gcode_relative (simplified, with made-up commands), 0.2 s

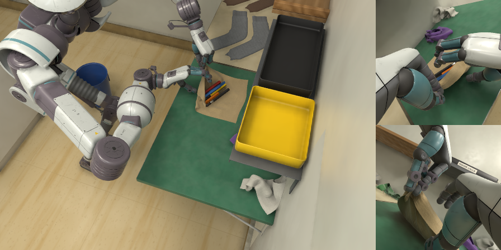R 671 97 867, 76 25 -60, 57 18 80, 85, tips 21 6 153, 30 111 155, 6 110 154. L 653 178 901, 1 -1 -100, -86 51 -1, 0, tips 21 -48 154, 25 -65 155, 9 -55 79. Base. Camera 931 -805 1918, -19 53 -83, 95 32 -1

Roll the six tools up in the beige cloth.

T1 G91 G1 X6.5 Y2.6 Z-0.2 A0.1 B-0.2 C0.0 S84.9
